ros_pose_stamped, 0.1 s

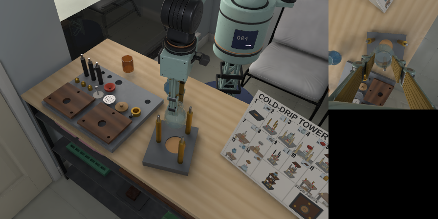R 820 -344 1079, -2 0 -100, 97 -24 -2, 51. Base. Camera 1479 -336 1774, -67 -5 -74, -8 100 1
pose: {position: {x: 0.8196, y: -0.3440, z: 1.0793}, orientation: {x: -0.787, y: -0.617, z: 0.010, w: 0.005}}
gripper: {position: 0.0510}
base: {forward: 0.0000, left: 0.0000, turn_left: 0.000}

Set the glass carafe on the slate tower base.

pose: {position: {x: 0.8249, y: -0.3407, z: 1.0155}, orientation: {x: -0.782, y: -0.623, z: 0.004, w: -0.001}}
gripper: {position: 0.0397}
base: {forward: 0.0001, left: 0.0001, turn_left: 0.000}
